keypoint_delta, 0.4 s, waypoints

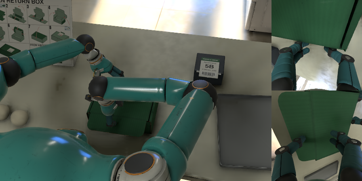R -130 956 743, 9 94 33, 21 -34 92, 67, tips 0 -40 146, 12 44 147, -12 44 146. L -149 999 929, 36 93 1, -91 34 25, 39, tips 0 29 145, 12 -28 147, -12 -27 147. Base. Camera 1061, -4 75 66, 100 6 0

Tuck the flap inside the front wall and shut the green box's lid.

R496492474492503466499507500t500489500i500505500m500505500 L500500500495501501503498499t500500500i500500499m500500500 B500500500
